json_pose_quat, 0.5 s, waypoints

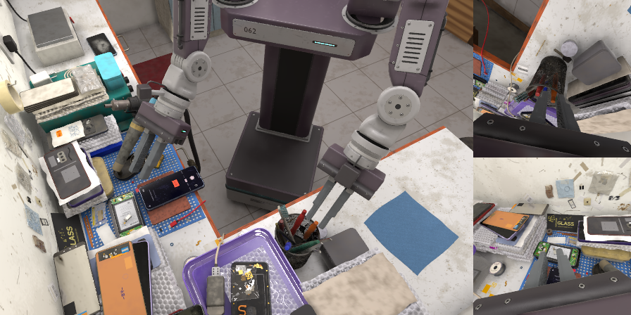R 624 -236 138, 72 -26 -64, -34 -94 0, 20. L 621 163 141, 55 -27 -79, 37 93 -6, 19. Camera 931 88 757, -54 -17 -82, -30 96 0
{"right": {"position": [0.624, -0.236, 0.138], "rotation": [0.074, 0.892, -0.155, 0.419], "gripper": 0.020}, "left": {"position": [0.621, 0.163, 0.141], "rotation": [0.310, 0.168, 0.932, -0.089], "gripper": 0.019}}

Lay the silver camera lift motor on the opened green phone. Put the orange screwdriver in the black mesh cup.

{"right": {"position": [0.623, -0.236, 0.139]}, "left": {"position": [0.591, 0.176, 0.193], "rotation": [0.311, 0.168, 0.931, -0.089]}}
